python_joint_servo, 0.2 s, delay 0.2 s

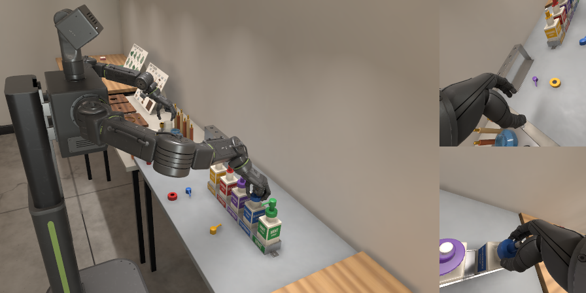R joints 92 68 -111 102 47 -66 90, 537 -407 154, 0 0 -100, 77 -64 0, 33, tips 13 16 105, 21 62 106, 5 61 106, -8 33 49, -18 33 44. L joints 81 81 -91 125 71 -47 20, 454 268 203, 0 0 -100, -87 50 0, 45, tips 12 -11 104, 20 -68 105, 5 -68 106, -8 -34 55, -18 -33 50. Torso joints 754. Base. Camera -46 -1177 829, 43 78 -45, 88 -47 4
right.servo_j([1.597, 1.195, -1.930, 1.785, 0.814, -1.145, 1.564])
right.gripper.move(0.033)
right.move_thumb(0.013, 0.016, 0.105)
right.move_index(0.021, 0.062, 0.106)
right.move_middle(0.005, 0.061, 0.106)
right.move_ring(-0.008, 0.033, 0.049)
right.move_little(-0.018, 0.033, 0.044)
left.servo_j([1.410, 1.409, -1.583, 2.175, 1.247, -0.825, 0.343])
left.gripper.move(0.045)
left.move_thumb(0.012, -0.011, 0.104)
left.move_index(0.020, -0.068, 0.105)
left.move_middle(0.005, -0.068, 0.106)
left.move_ring(-0.008, -0.034, 0.055)
left.move_little(-0.018, -0.033, 0.050)
torso.move(0.754)
base.move(0.000, 0.000, 0.000)

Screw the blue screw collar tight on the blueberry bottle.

right.servo_j([1.624, 1.187, -1.960, 1.783, 0.823, -1.150, 1.579])
right.gripper.move(0.039)
right.move_thumb(0.012, 0.013, 0.105)
right.move_index(0.021, 0.066, 0.106)
right.move_middle(0.006, 0.065, 0.106)
right.move_ring(-0.008, 0.033, 0.050)
right.move_little(-0.018, 0.033, 0.045)
left.servo_j([1.411, 1.410, -1.583, 2.175, 1.249, -0.826, 0.342])
left.move_thumb(0.012, -0.010, 0.104)
